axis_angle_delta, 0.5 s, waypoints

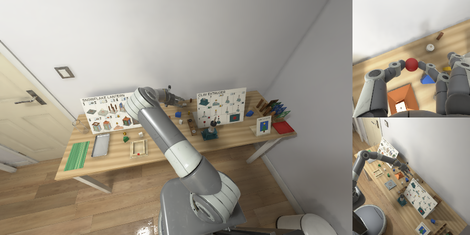R 832 0 921, 57 -30 -77, -48 -88 -1, 29, tips 0 -26 176, 30 98 175, 0 26 178, -30 96 176. Camera 15 139 1698, 62 -14 -77, -22 -98 0

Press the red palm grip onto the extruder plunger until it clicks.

position: -10.9 -3.4 6.0; rotation: -0.04 0.03 -1.00 5.8; gripper: 1.4; thumb: 0.0 1.4 -0.5; index: 0.0 -0.1 0.1; middle: 0.0 -2.3 -0.8; ring: 0.0 -0.2 0.1
